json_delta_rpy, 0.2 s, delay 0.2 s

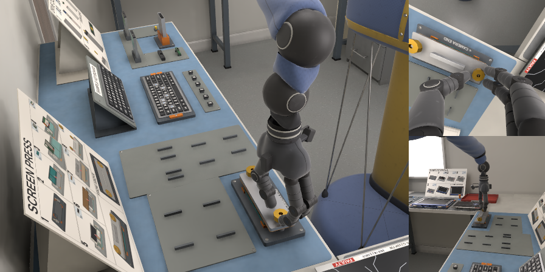R 789 299 68, 0 -1 -100, -13 99 -1, 27, tips 0 -26 176, 15 24 178, -15 24 178. Camera 1212 802 703, -38 -73 -57, -86 50 -7

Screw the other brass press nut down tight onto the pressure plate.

{"arm": {"position": {"x": 0.7, "y": 1.5, "z": -0.4}, "rotation": {"roll": -0.2, "pitch": 0.0, "yaw": 23.4}}}
